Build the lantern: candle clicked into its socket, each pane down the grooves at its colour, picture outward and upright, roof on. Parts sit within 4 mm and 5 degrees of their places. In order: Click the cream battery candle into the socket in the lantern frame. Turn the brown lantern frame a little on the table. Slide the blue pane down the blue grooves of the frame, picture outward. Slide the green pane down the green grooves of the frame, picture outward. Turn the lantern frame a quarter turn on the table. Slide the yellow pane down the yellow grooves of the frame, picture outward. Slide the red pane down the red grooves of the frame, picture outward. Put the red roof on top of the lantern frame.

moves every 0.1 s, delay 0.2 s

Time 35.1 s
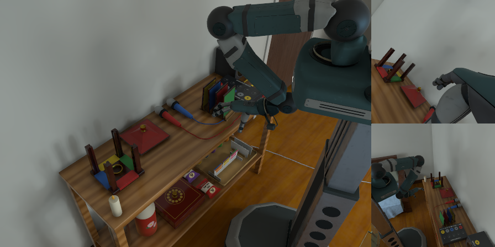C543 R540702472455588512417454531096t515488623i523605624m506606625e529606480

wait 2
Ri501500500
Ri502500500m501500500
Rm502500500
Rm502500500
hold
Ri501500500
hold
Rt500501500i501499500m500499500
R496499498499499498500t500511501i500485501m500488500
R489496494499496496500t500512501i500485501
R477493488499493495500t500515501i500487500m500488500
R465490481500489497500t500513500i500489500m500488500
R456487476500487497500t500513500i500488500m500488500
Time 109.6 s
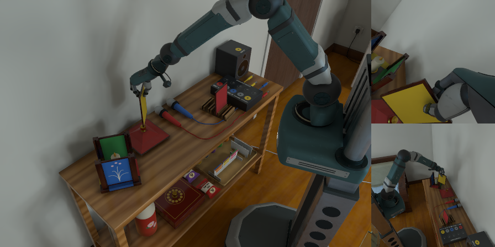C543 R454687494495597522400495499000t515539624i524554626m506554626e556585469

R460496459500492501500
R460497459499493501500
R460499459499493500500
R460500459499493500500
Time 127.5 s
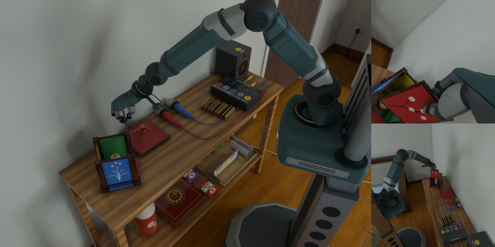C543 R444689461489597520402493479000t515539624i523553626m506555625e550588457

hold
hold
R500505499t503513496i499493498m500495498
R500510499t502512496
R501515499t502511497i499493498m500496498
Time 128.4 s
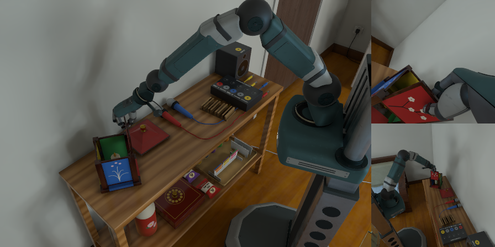C543 R444697461489597520403493479001t515538625i525553626m507555625e547591457

R500537498m499497499
R501540499
R501539499
R500534499t502509497
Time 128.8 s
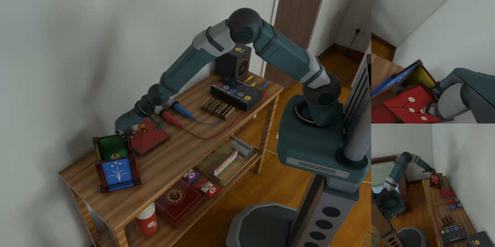C543 R444711460489597520403493478001t515538625i524553626m506555625e541598456

R500526500
R500518500
R501512500
hold
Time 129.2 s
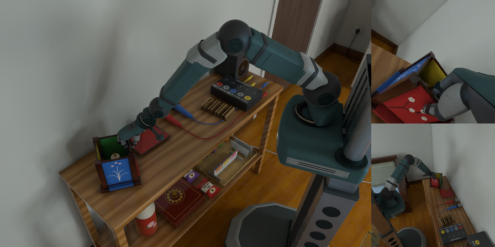C543 R444724460489597520403493478001t515538624i524553626m506555625e535606457

hold
hold
Rt501507498i499496498m500498499
Rt500502500i500499500m500499500
Rt500499500i500501500m500501500
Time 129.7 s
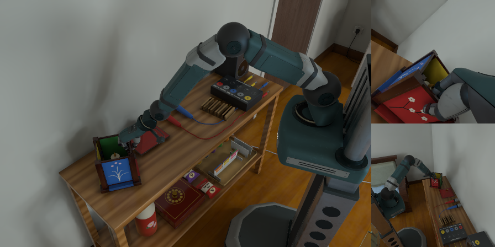C543 R445726460488597520403493478001t515538624i524553626m506555625e534608457

Rt500497500i500503500m500503500
R500501500t500495500i500507501m500505500
Rt501488500i500517500m500512500
Rt500491500i499512499m500509500
R500500500t500495500i499506498
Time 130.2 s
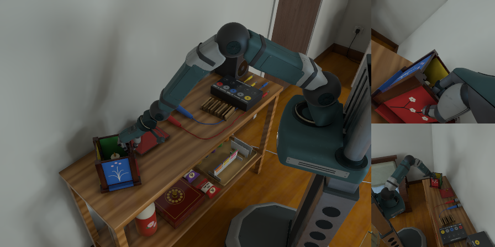C543 R445726460488597520403493478014t515532625i524561627m506561625e534608457

Ri500500499m500501500
hold
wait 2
R500492500
R500482500
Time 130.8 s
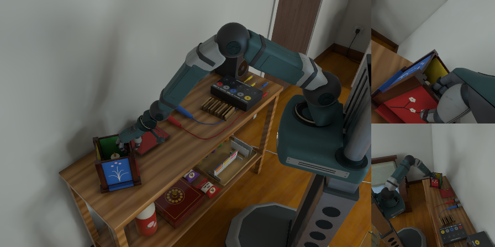C543 R445726460488597520403493478024t515527625i524567626m506566625e534608457

R500467501
R501458504499502500500t500495500i500505500m500505500
R502463516495509500500t500489500i500511500m500511500
R504477530490517500500i500510500
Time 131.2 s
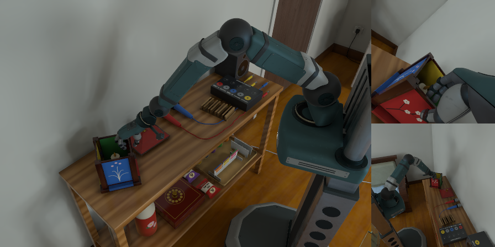C543 R445719460488597520403493478024t515527625i524567626m506566625e537604457

R505495546485525501500
R506508554483529502500
R507519557482530503500
R508525555483530503500
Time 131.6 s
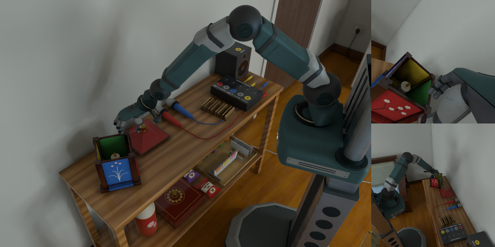C543 R446710473491599507401491506045t515517625i524577626m506577625e541598464

R508532553484528504500
R508535551485527504500
R508535548486525504500
R508533544487523504500
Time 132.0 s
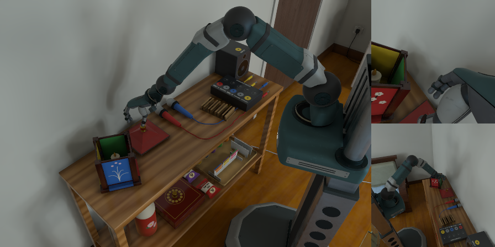C543 R448719491487599489410493543046t515517625i524577626m506577625e539604472

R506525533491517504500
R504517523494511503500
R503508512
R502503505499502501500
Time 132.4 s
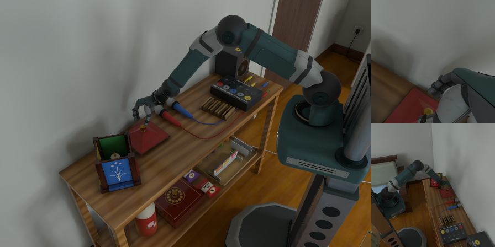C543 R450732507477594477429499570046t515517625i524577626m506577625e536614482

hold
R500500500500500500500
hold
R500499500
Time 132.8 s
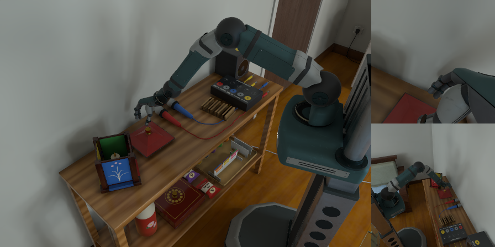C543 R451734510474593476433500574046t515517625i524577626m506577625e536616483

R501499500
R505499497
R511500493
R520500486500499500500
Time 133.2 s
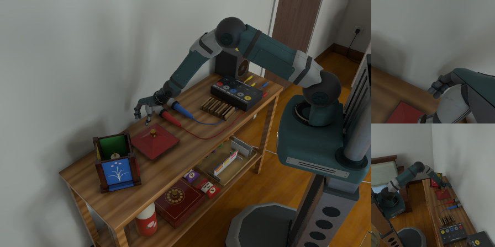C543 R451734510474594476432500574046t515517625i524577626m506577625e536616483

R526500482
R523500483500499500500
R516500488
R508500494
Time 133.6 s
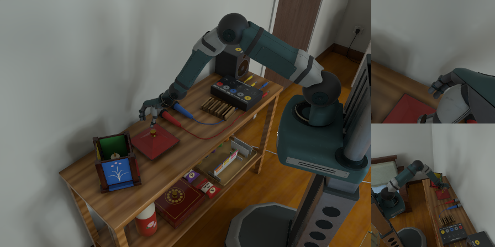C543 R458734506474594476432500573046t515517625i524577626m506577625e538612482

hold
hold
hold
R501506499
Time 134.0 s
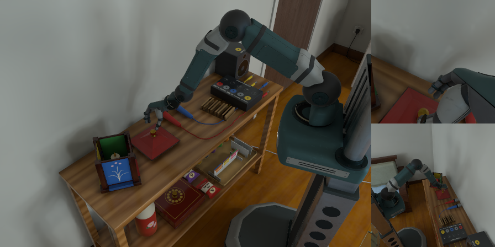C543 R462733503474593476431500573046t515517625i524577626m506577625e539609481

R502512499
R501519499
R500523500
R500521500
R501516500
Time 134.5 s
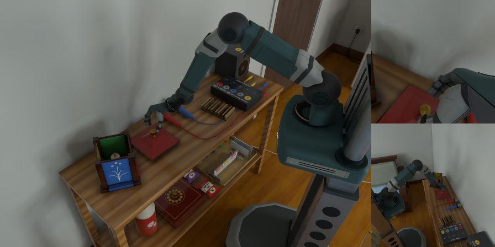C543 R463738502474593475431500573046t515517625i524577626m506577625e537612481

R500508500
hold
hold
hold
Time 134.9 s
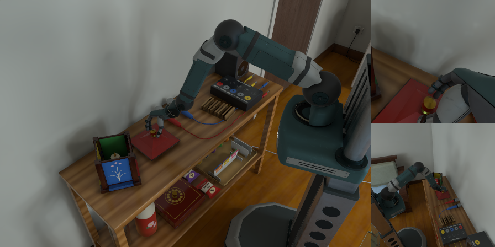C543 R463745502474593475431500573046t515517625i524577626m506577625e535618482

Rt500508500i500495500m500495500
hold
Rt500508500i500494500m500495500
Rt500506500i500494500m500495500
Rt500505500i500494500m500495500
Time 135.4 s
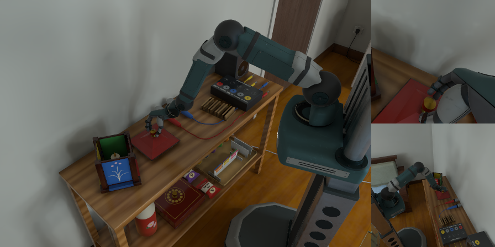C543 R463745502474593476431500573035t515523625i524573626m506573625e535618482

Rt500505500i500494500m500495500
Rt500505500i500494500m500495500
Rt500500499i500494500m500495500
Ri500499500m500495500
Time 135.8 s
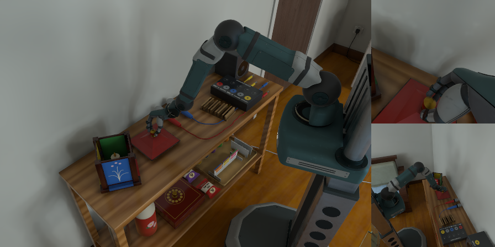C543 R463745502474593475431500573024t515528625i524566626m506568625e535618482

Rt500504499i499498499m500499499
Rt501513497i499496498m500498498
Rt502519495i499492497m500495497
Rt502517496i499492498
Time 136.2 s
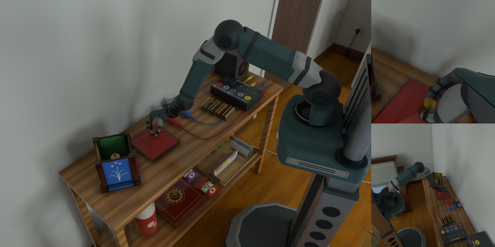C543 R463745502474593476431500573021t515528624i524564626m506564625e535618482

hold
Rm500493498
Ri498491498
Rt501516495
R500500501502498499500i498490497
R499500502504494497500t502517495
R498499503507489493500m500492497
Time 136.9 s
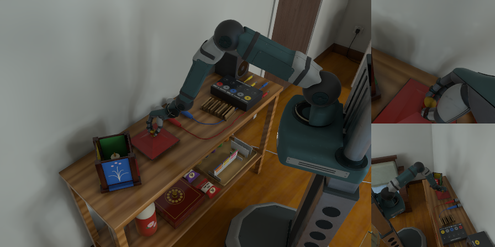C543 R463745502474594476431500572019t515531625i524564626m506565625e535618482

R497499504511484490500t502518494
R496499505514480490500t501518494
R496499505515478490500i499490497
R497500504515477491500
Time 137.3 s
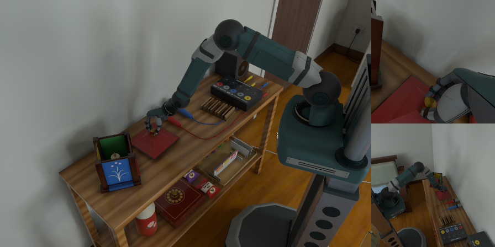C543 R462745504488598484419499559019t516530625i524564626m507564625e535618482

R497500503516476492500
R499500501517476494500
R499500499517476496500t499520493i498489497m499492497
R500501497518476497500t499517494i498490497m499494497
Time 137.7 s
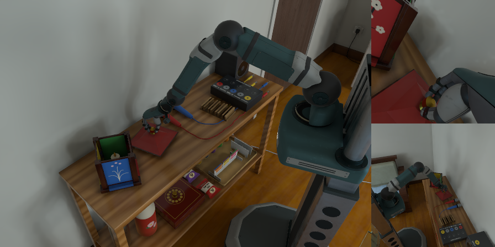C543 R461744506501600505404500529018t517531625i525564626m507564625e535618482

R501501497518477498500t499518494i498489497m500492497
R501501497517480499500t499519493i498489496
R501501498513485500500
R501501499509490500500m500491496
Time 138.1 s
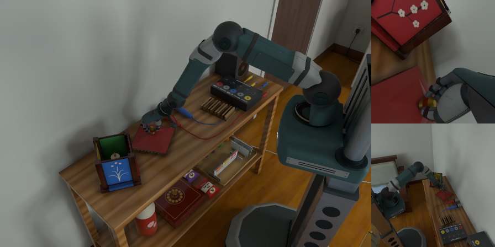C543 R461745506498595532400500494018t517532624i525564626m506565626e534618480

R501500500
hold
hold
hold
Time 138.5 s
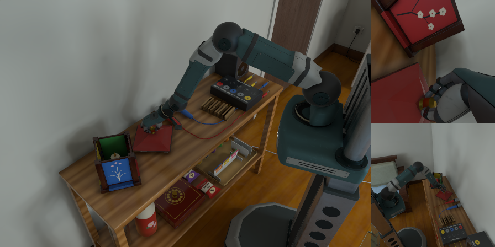C543 R461745506494592539401500485018t516531624i525563625m506565626e534618479

Rt500510497i499495499m500495498
Rt501500500i500501500m500500501
Rt500498500i500502500m500502500
Rt500496500i500504500m500504500
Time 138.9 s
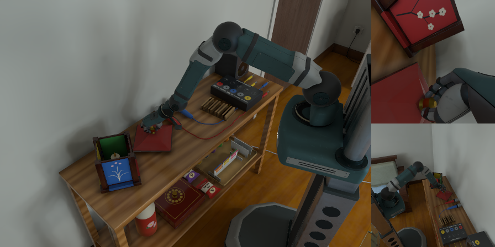C543 R461744506494592539401500485019t515530624i525563625m506565626e534618479

Rt500490500i500511500m500510499
Rt500486500i499514500m500513499
Rt500490500i499509500m500509500
Rm500503500
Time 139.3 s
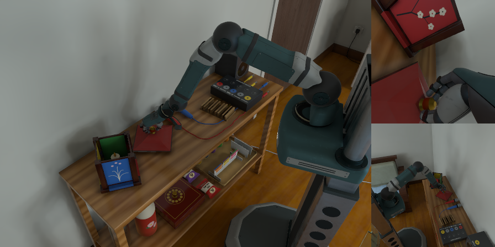C543 R461745506494592539401500485033t515524625i525571625m506572626e534618479

Rt500499500
hold
R500500501498502500500
R500500501496505501500
R499500502491511501500
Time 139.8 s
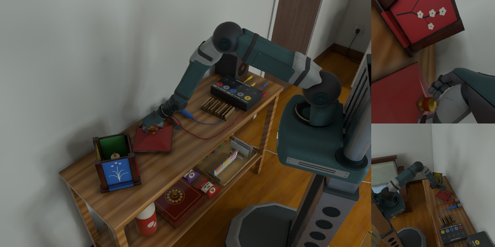C543 R461745506495592538401500486046t515516625i524577625m506577625e534618479

R499499503485518502500
R499499504481524502500
R499499504480526502500
R499499503483522502500
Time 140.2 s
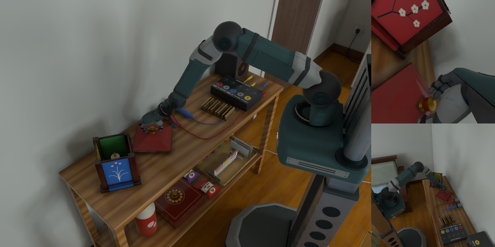C543 R461745507499597524400498504046t515516625i524577625m506577625e534618480

R499499502488516502500
R500500501493509501500
R500500501497504500500
hold
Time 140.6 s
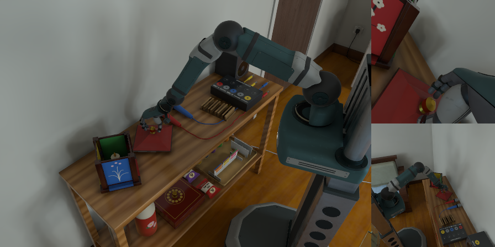C543 R461744507500600503405500532046t515516625i524577625m506577625e535618482

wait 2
Rt500505500i500495500m500495500
hold
Rt500505500i500495500m500495500
Rt500505500i500495500m500495500
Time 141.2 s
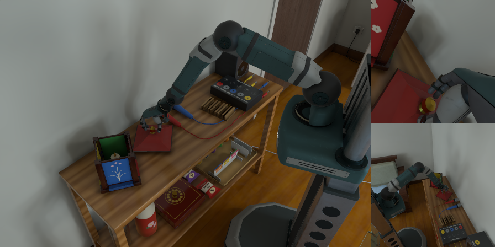C543 R461744507501600501406500534045t515517625i524576625m506576625e535619482

Rt500505500i500496500m500495500
Ri500496500m500495500
Rt500505500i500496500m500495500
Rt500505500i500496500m500495500
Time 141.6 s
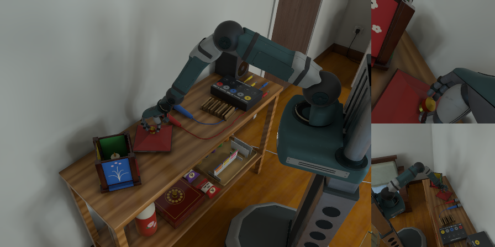C543 R461744507501600501406500534032t515523625i524570625m506570625e535619482

Rt500505500i500496500m500495500
Rt500501500i500496500m500495500
Ri500496500m500499499
Ri500495500m500500499
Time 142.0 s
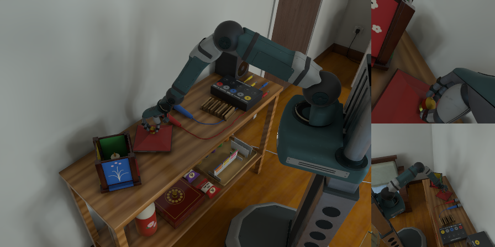C543 R461744507501600501406500534022t516527625i524565625m506564626e535619482

Rt500508498i499498499m500496498
Rt501517495i499495498m500492497
Rt502521493i498493497m500490496
Rt501520494
hold
Rt501518495i499492498m499490497
hold
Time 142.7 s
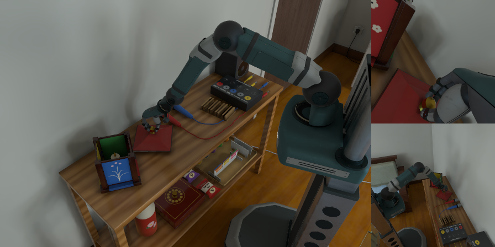C543 R461745507501600501406500534018t516529624i524563625m506562625e535619482

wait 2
R500494500
R500485500
R500470500t501520494i498492497m500490496
R500457500
R500449499t502522493i498490497m500488495
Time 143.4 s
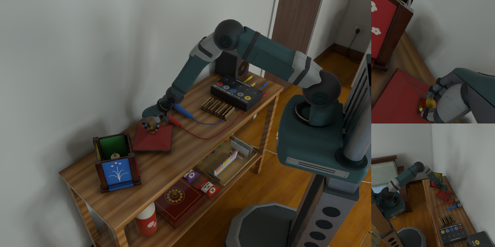C543 R461742507501600501406500534018t516529624i524563625m506562626e535617482

R499447498t502525491i498489496m499487494
R498447496500499500500i498488496
R496447495
R494448491500498499500t502525491
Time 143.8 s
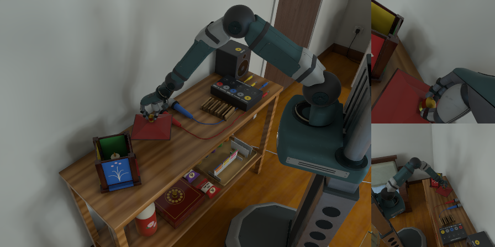C543 R461723507500600501406500534018t516530624i524563625m506562626e542603479

R491452487500497499500
R485466477500496500500
R479481467499494500500
R474494459499493500500
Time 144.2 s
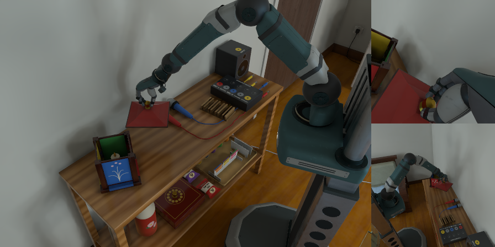C543 R459702503501600502405500531018t516530624i523562625m506562625e550592475

R471500456499492500500
R471502454499492500500
R471500454499492501500
R471498454499493501500
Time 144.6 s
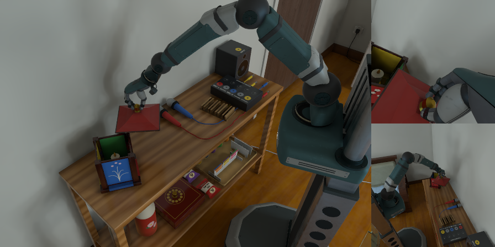C543 R449698488501600501402501522018t516530624i523562625m506562625e547593468

R471497454499493500500
R472497456499493500500
R475497460499494501500
R482497470499496501500
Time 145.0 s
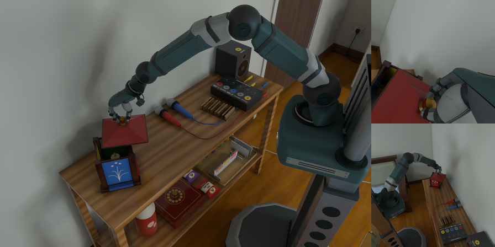C543 R437698469501600500401501512018t516530624i523562625m506562625e541599461

R489497480500497501500
R495498490
hold
hold
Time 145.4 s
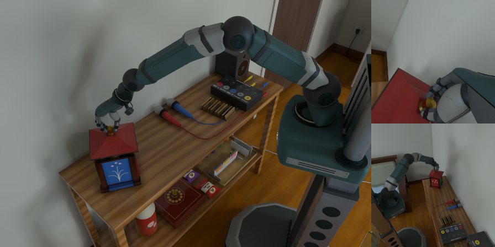C543 R429697456500600499400500505018t516530624i523562625m506562625e537604456

R500499500
R500500500t501525491
R500504500
R501508499500499501500
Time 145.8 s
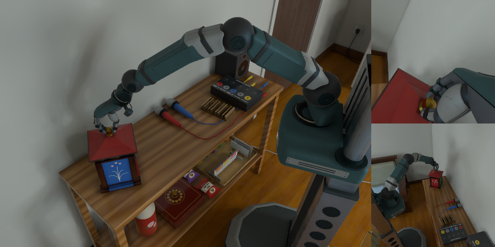C543 R429697456500600499400500504018t516530624i523562625m506562625e537604456

R501510499
R500510500
R500509501500500500500
R500508501
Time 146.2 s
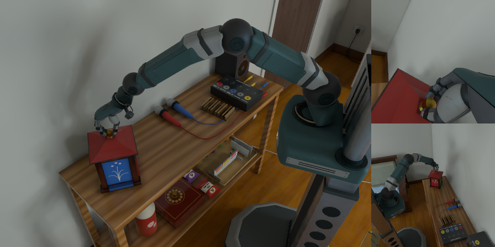C543 R429700455499600500400499504018t515530624i523562625m506562625e536605456

R501505500
hold
hold
R500500500
